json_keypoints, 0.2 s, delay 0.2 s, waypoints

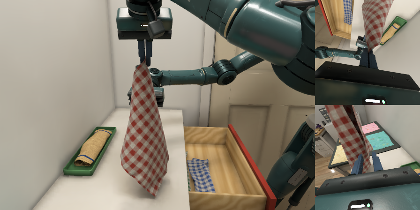R 601 99 979, 7 94 -35, 100 -8 0, 26. L 571 146 1146, 9 -52 -85, 98 18 0, 2. Base. Camera 481 665 1208, 11 -94 -32, -99 -11 0
{"right": {"points": [592.1, -13.7, 1020.9, 577.6, 100.3, 979.5, 623.6, 96.8, 979.4]}, "left": {"points": [560.2, 208.7, 1247.3, 581.8, 147.9, 1145.6, 560.2, 144.0, 1145.7]}, "base": [0.0, 0.0, 0.000]}

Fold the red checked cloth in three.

{"right": {"points": [592.6, -1.0, 1017.5, 578.2, 113.0, 975.8, 624.3, 109.5, 975.8]}, "left": {"points": [560.4, 208.5, 1247.2, 581.1, 147.5, 1145.5, 561.4, 144.0, 1145.6]}, "base": [0.1, 0.0, 0.000]}
